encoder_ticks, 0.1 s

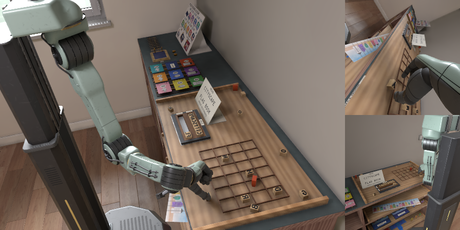R joints 58 13 97 50 -112 -126, 446 -295 907, 49 -11 -87, 23 97 0, 32, tips 19 21 149, 20 91 150, 8 53 89, -14 49 80. Torso joints 704. Base. Camera 280 -1024 1802, 9 81 -58, 98 -19 -12
2712,2197,3156,2617,771,613,32,19,21,149,20,91,150,8,53,89,-14,49,80,704,0,0,2048

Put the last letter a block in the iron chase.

2709,2196,3142,2612,780,598,27,19,25,149,20,87,150,8,52,89,-14,49,80,704,0,0,2048
